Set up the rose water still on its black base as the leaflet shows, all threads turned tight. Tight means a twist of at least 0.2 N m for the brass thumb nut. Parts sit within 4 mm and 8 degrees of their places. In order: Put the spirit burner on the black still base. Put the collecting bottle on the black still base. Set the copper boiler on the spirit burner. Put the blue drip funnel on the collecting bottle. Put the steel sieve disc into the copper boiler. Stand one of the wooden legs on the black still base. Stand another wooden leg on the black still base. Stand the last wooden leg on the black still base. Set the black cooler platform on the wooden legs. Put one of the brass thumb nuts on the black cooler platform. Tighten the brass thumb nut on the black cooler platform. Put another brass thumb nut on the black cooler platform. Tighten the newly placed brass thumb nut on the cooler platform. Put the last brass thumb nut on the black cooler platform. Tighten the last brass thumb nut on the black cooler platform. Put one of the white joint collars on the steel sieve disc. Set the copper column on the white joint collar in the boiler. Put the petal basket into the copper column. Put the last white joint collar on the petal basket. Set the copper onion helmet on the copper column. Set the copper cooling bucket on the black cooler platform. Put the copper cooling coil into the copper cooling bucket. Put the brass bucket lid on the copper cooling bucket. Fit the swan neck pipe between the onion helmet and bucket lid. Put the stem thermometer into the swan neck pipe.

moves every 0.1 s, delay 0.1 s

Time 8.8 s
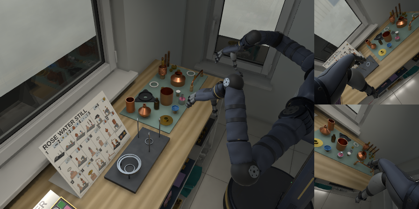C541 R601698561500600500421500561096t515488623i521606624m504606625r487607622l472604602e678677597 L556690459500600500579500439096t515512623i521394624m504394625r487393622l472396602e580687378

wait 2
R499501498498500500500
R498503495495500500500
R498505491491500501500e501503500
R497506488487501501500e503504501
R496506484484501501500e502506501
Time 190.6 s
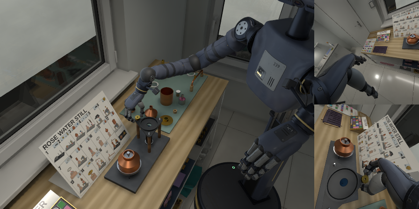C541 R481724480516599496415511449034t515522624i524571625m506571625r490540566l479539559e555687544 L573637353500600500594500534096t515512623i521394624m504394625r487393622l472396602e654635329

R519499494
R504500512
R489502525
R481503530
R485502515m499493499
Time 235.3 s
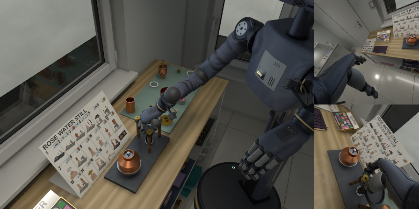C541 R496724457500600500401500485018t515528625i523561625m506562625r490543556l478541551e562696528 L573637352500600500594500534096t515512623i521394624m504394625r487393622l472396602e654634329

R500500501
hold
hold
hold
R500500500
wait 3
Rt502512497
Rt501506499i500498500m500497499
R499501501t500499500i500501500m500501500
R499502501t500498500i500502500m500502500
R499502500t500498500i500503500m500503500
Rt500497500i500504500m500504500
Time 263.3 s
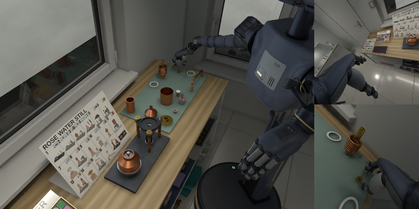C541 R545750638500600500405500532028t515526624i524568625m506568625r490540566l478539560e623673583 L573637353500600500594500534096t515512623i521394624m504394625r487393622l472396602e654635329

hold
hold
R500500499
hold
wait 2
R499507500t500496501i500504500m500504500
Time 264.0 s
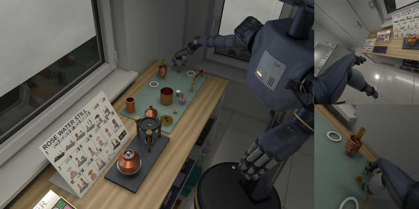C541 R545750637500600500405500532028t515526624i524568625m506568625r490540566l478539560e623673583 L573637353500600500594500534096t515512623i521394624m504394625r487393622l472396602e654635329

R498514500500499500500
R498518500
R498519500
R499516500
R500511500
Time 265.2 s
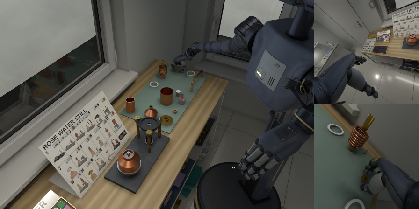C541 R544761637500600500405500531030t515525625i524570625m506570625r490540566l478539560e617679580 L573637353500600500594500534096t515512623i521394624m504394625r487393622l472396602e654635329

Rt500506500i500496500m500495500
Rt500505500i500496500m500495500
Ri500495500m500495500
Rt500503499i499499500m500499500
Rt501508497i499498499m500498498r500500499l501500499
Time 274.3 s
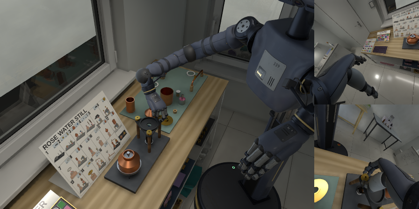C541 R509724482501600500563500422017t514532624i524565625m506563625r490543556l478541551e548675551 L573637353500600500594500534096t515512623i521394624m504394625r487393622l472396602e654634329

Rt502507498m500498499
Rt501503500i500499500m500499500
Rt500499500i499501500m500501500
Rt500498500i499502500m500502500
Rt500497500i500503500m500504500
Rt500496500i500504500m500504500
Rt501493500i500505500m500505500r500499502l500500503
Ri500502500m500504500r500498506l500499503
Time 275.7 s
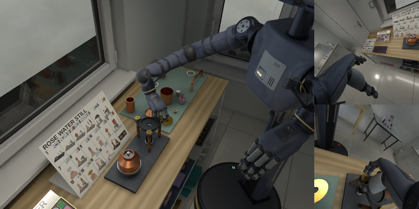C541 R509724482501600500563500422034t515522625i524571625m506571625r490541563l478539559e548675551 L573637353500600500594500534096t515512623i521394624m504394625r487393622l472396602e654634329

R502499500499494503500l500500501
R502499500499490504500
R502500500500487505500r500499501
R503499499500485506500
R503499499499484506500r500499501
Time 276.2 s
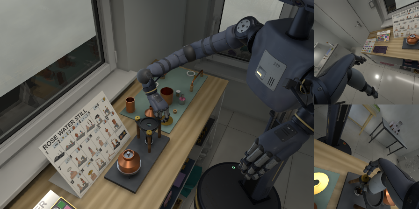C541 R510724482492600498577505436034t515522625i524571625m506571625r490541565l478539560e547675550 L573637353500600500594500534096t515512623i521394624m504394625r487393622l472396602e654634329

R503499500499485506500
R502499500499486505500
R502499500500489504500
R501499502500493503500
R500500515
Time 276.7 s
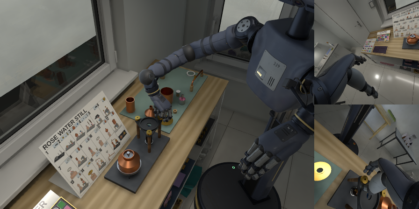C541 R511723482484599494589512456034t515522625i524571625m506571625r490540566l478539560e546674550 L573637353500600500594500534096t515512623i521394624m504394625r487393622l472396602e654634329

R498501525
R492501510
R486499486
R485498472
R489498471m499494499
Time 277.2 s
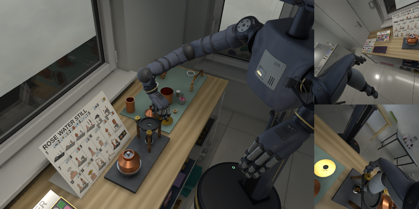C541 R507723482484599494589511456037t515522625i525575626m506574626r490540566l478539560e544673547 L573637353500600500594500534096t515512623i521394624m504394625r487393622l472396602e654634329

R504499489
R518501512m500499500
R515502528
R504501530m500501500
R492500509
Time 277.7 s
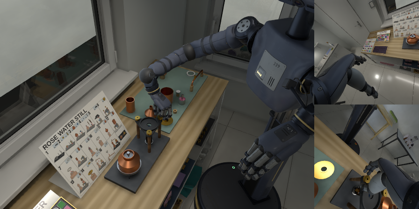C541 R510724488483598494589512456034t515522625i524571625m506571625r490540566l478539560e547673554 L573637353500600500594500534096t515512623i521394624m504394625r487393622l472396602e654634329

R485500483
R485499470
R489498472m499494499
R504499490e498499498
R519501512m500499500
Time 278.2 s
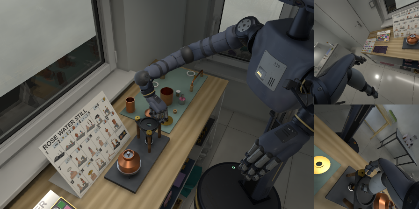C541 R506723478484599495589512456034t515522625i524571625m506571625r490540566l478539560e543673546 L572637352500600501594499534096t515512623i521394624m504394625r487393622l472396602e654635329

R516502528
R504501530
R492500508
R485499483
R485498471
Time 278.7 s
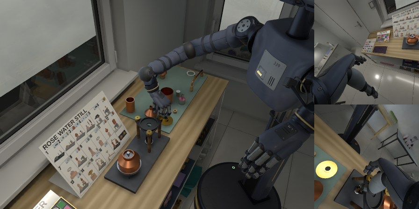C541 R508724485484599494589511456037t515522625i524571625m507576626r490540566l478539560e545673551 L573637353500600500594500534096t515512623i521394624m504394625r487393622l472396602e654635329

R489498472
R504499490
R518501512
R515502528
R504502530
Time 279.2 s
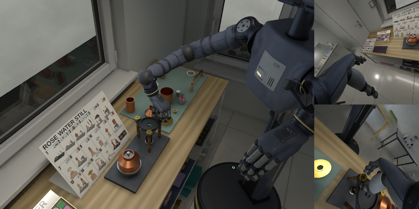C541 R510724484484599495589512456034t515522625i524571625m506571625r490540566l478539560e546673552 L573637353500600500594500534096t515512623i521394624m504394625r487393622l472396602e654635329

R492500508
R485499483
R485498471
R489498472
R504499490
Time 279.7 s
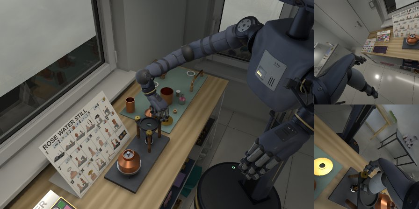C541 R505723478484599494589512456036t515522625i524573625m506572625r490540566l478539560e543673545 L573637352500600500594500534096t515512623i521394624m504394625r487393622l472396602e654635329

R518502512
R515502528
R504501530
R492500508
R486499483
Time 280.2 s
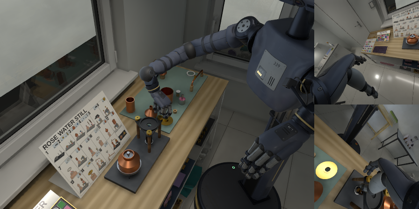C541 R509724488484598494589512456034t515522625i524571625m506572625r490540566l478539560e547673553 L573637353500600500594500534096t515512623i521394624m504394625r487393622l472396602e654635329

R485498471
R489498472
R504499490
R518501512
R515502528
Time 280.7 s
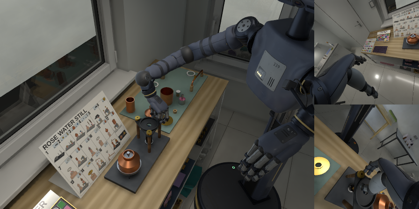C541 R509723480484599495589512456034t515522625i524571625m506571625r490540566l478539560e545674549 L572637352500600501594499534096t515512623i521394624m504394625r487393622l472396602e654635329

R504501530
R492500508
R485499483
R485499471
R489499472
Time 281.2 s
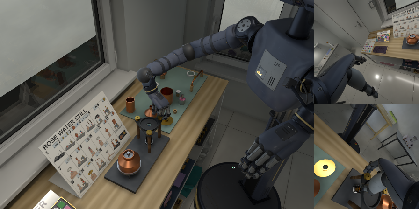C541 R507723482485599494589511456037t515522625i525575626m506574626r490540566l478539560e544674547 L573637353500600500594500534096t515512623i521394624m504394625r487393622l472396602e654635329

R504499490
R518501512
R515502527e512495528
R504501530
R492500509
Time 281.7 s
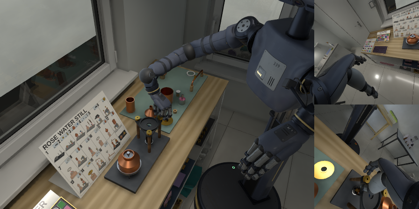C541 R510724488483598494589512456034t515522625i524571625m506571625r490540566l478539560e547672554 L573637353500600500594500534096t515512623i521394624m504394625r487393622l472396602e654634329

R486499483
R485498470
R488498471
R504499490
R519501510
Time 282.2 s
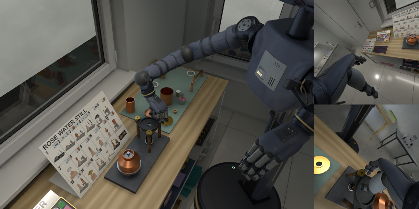C541 R506723478484599495589512456034t515522625i524571625m506571625r490540566l478539560e543673546 L572637352500600501594499534096t515512623i521394624m504394625r487393622l472396602e654634329

R516501513
R506500505
hold
hold
hold
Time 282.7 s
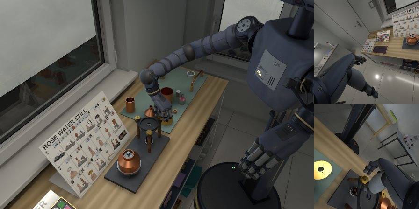C541 R511724481484599494589512456034t515522625i524571625m506571625r490540566l478539560e546674550 L573637352500600500594500534096t515512623i521394624m504394625r487393622l472396602e654634329

hold
R500500516
R497501526
R491500509
R486499485
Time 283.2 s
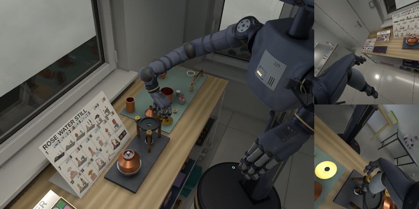C541 R509724487484599494589512456035t515522625i524571625m507573626r490540566l478539560e547672553 L573637353500600500594500534096t515512623i521394624m504394625r487393622l472396602e654634329

R485498471
R489498471m499494499
R503500489
R518502511
R516501528m500501500
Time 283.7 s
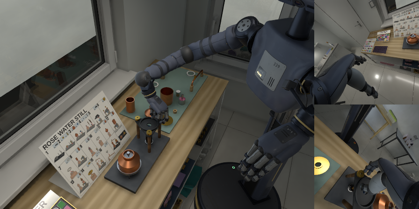C541 R509724480484599495589512456034t515522625i524571625m506571625r490540566l478539560e545674548 L572638352500600501594499534096t515512623i521394624m504394625r487393622l472396602e654634329

R504500531m500501500
R492500509
R485500483
R485499469m500499500
R489498471m499494499
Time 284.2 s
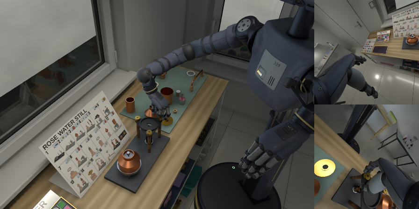C541 R506723481485599494589511456038t515522625i525576626m507574626r490540566l478539560e544673547 L573637353500600500594500534096t515512623i521394624m504394625r487393622l472396602e654634329

R504499490
R519501512
R516501528
R504501530
R491501508
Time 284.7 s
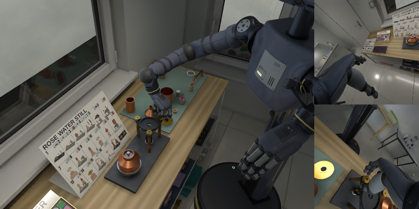C541 R510724487483598494589512456034t515522625i524571625m506571625r490540566l478539560e547673554 L573637353500600500594500534096t515512623i521394624m504394625r487393622l472396602e654634329

R485500483
R485498470m500499500
R489498472
R503499490
R518501512
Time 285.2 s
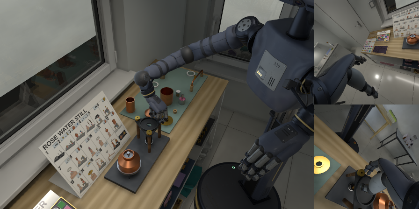C541 R506723478484599495589512456035t515522625i524571625m507571625r490540566l478539560e543674545 L572637352500600501594499534096t515512623i521394624m504394625r487393622l472396602e654634329

R516501528
R504501529
R492501508
R485499484
R485498470
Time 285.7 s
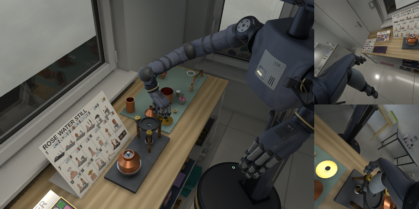C541 R509724486484599494589512456036t515522625i524571625m507575626r490540566l478539560e547673553 L573637353500600500594500534096t515512623i521394624m504394625r487393622l472396602e654634329

R489498471
R504499490
R518501512e509499520
R515502528
R504501530
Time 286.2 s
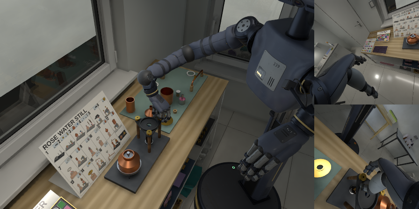C541 R510724484484599495589512456034t515522625i524571625m507571625r490540566l478539560e546673551 L573637353500600500594500534096t515512623i521394624m504394625r487393622l472396602e654634329

R492500508
R485499483
R485499470
R489498472
R504499490
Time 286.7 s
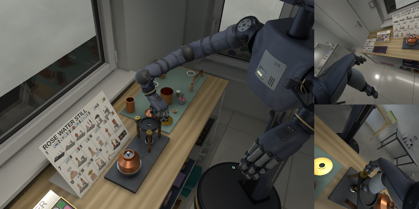C541 R505723478484599494589512456036t515522625i524573625m507572625r490540566l478539560e543673545 L573637352500600500594500534096t515512623i521394624m504394625r487393622l472396602e654634329

R519501512
R516502528
R504501530
R491500508
R485500483
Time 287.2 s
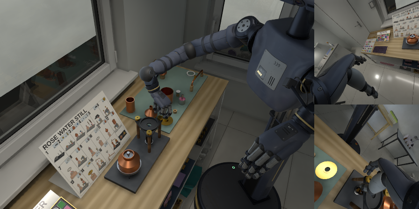C541 R509724487484599494589512456035t515522625i524571625m507572626r490540566l478539560e547673553 L573637353500600500594500534096t515512623i521394624m504394625r487393622l472396602e654634329

R485499470
R489498471
R504499490
R518501512
R515501528
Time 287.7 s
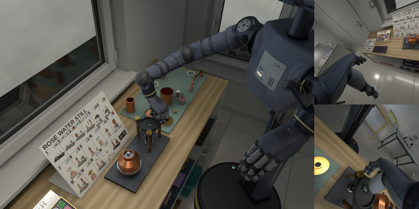C541 R509724480484599495589512456034t515522625i524571625m507571625r490540566l478539560e545674548 L572637352500600501594499534096t515512623i521394624m504394625r487393622l472396602e654634329

R504501530
R492500508
R485499483
R485498470
R489499472
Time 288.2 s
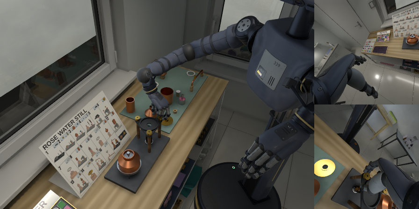C541 R506723481485599494589511456038t515522625i525576626m507573626r490540566l478539560e544673547 L573637353500600500594500534096t515512623i521394624m504394625r487393622l472396602e654634329

R504500490
R519501512
R515501528
R504501530
R492500508
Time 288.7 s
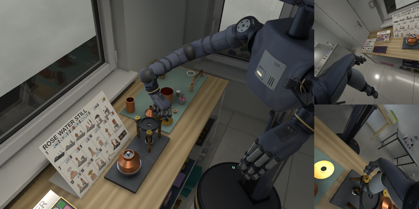C541 R510724487484598494589512456034t515522625i524571625m507571625r490540566l478539560e548673553 L573637353500600500594500534096t515512623i521394624m504394625r487393622l472396602e654634329

R485499483
R485498470
R489498472
R504499490
R518501512
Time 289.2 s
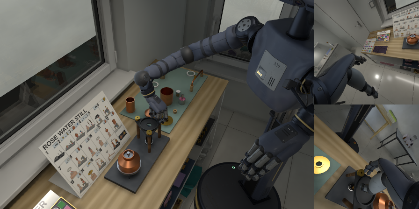C541 R506723478484599495589512456034t515522625i524571625m507571625r490540566l478539560e543674545 L572637352500600501594499534096t515512623i521394624m504394625r487393622l472396602e654634329

R515502528e512496529
R504501530
R492500508
R485500483
R485499470
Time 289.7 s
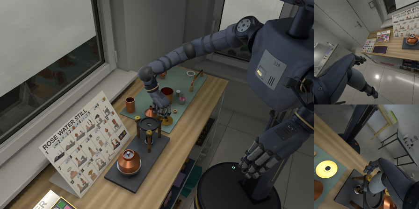C541 R508724485484599494589511456037t515522625i524571625m508577626r490540566l478539560e545673550 L573637353500600500594500534096t515512623i521394624m504394625r487393622l472396602e654634329

R489498472
R504499490
R519501509
R516500512
R506499505
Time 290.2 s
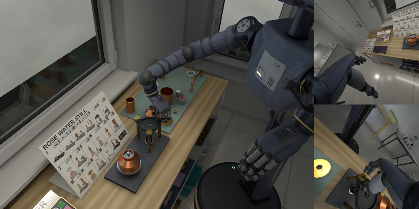C541 R510723481484599494589512456034t515522625i524571625m507571625r490540566l478539560e546674549 L573637353500600500594500534096t515512623i521394624m504394625r487393622l472396602e654634329

hold
R499501498
hold
hold
R500500501501500498500
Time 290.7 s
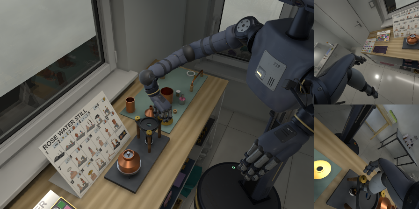C541 R510724481484599494589512456034t515522625i524571625m507571625r490540566l478539560e546674549 L573637352500600500594500534096t515512623i521394624m504394625r487393622l472396602e654634329

R498500501502500495500
R496501500502500492500
R496502499503500490500
R497502499503500492500
R499501500502500495500
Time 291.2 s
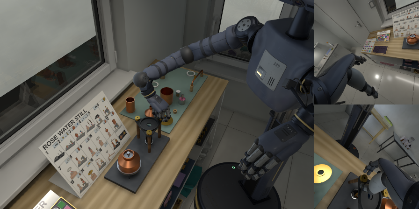C541 R509724481498600499590502456034t515522625i524571625m507571625r490540566l478539560e542674543 L572637352500600500594500534096t515512623i521394624m504394625r487393622l472396602e654634329

R500500501501499497500
hold
R500500500500499500500
hold
hold
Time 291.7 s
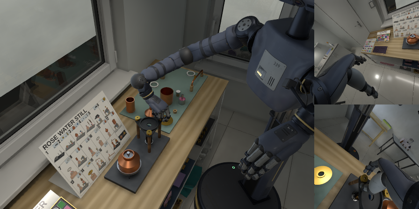C541 R509724481500600499590499457034t515522625i524571625m507571625r490540566l478539560e542673541 L573637353500600500594500534096t515512623i521394624m504394625r487393622l472396602e654634329

hold
Rt500506500i500496500m500495500
hold
Rt500506500i500496500m500495500
Rt500506500i500496500m500495500
Rt500501500i500496500m500495500
R500500500i500496500m500495500
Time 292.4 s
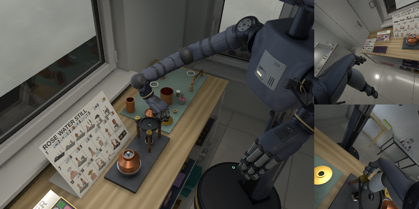C541 R509724481500600499590500457021t515528625i524565625m507564625r490540566l478539560e542673541 L573637353500600500594500534096t515512623i521394624m504394625r487393622l472396602e654634329

Ri500498500m500495500
R500500500501501500500t500504499i500499500m500499499
R500500500501506500500t502517495i499494498m499494497r500500499l501500499
R500500500500511500500t503529489i498488496m499489494r500500497l501500497
R500500500499516500500t505536484i497483493m499485492
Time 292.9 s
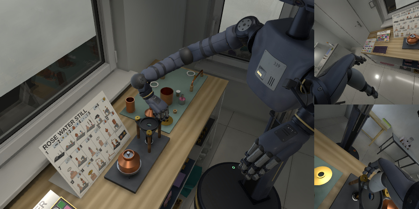C541 R509724481500600500588500452017t514530624i524563625m506560625r490540565l479539559e543674543 L573637352500600500594500534096t515512623i521394624m504394625r487393622l472396602e654634329

R501500500500520500500r500500497l501500497
R501499500500521500500t506534485r500500497
R501499500500520500500r500500497l500500498
R501499500500520501500i498484494r500500497l500500498
R501499500500521501500
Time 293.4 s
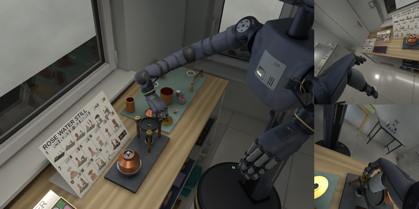C541 R509724481500600500564500423015t513531624i523562625m506560624r490540560l479540555e548676551 L572637353500600500594500534096t515512623i521394624m504394625r487393622l472396602e654634329

R501499500499521500500r500501497l500501498
R501499499499521500500
R501499499500521500500
R501499499500520500500t509534485m499485493r500501499l500501498e510499515
R501499499500518500500
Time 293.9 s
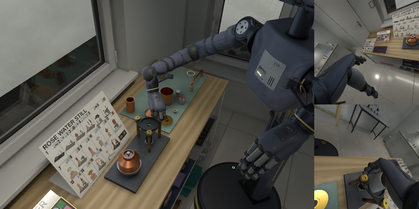C541 R509725481500600500529500404015t511531624i525561625m506560624r490541557l479541552e555677559 L572637353500600500594500534096t515512623i521394624m504394625r487393622l472396602e654634329

R501499499500515500500
R501499499499509500500t510534485r499501499
hold
Rt512535484r499502499
hold
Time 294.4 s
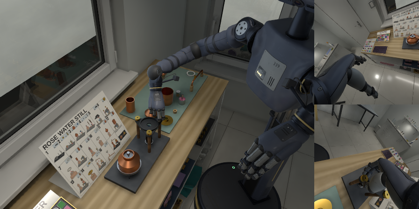C541 R509724481500600499512499401015t511531624i525561624m506560625r490542556l478542551e557677562 L572637353500600500594500534096t515512623i521394624m504394625r487393622l472396602e654635329

Rt510527490i497489496m499488495r500501500
Rt503509498i499496499m500496499r500499500
Rt500499500i500501500m500501500
Rt500498500i501502500m500502500
Rt500498500i500503500m500503500
Rt501497499i500504500m500505500
